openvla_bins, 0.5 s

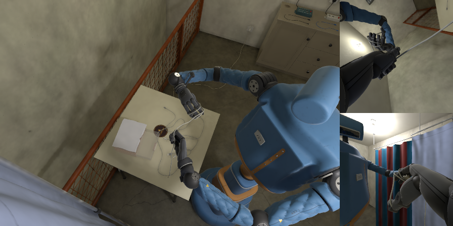R 151 -12 1078, 65 74 19, -14 36 -92, 60, tips 15 7 121, 27 84 125, 6 84 124, -16 83 121. L -23 119 979, -86 -45 24, -51 73 -46, 0, tips 65 -95 79, 25 -54 80, 6 -55 84, -14 -52 81. Camera 2377, 3 -52 -85

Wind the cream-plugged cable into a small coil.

149 107 43 65 163 105 186 130 128 128 128 128 128 128 128 128 128 129 128 128 128 128 128 128 128 0 128 128 128 128 128 128 128 128 128 128 128 128
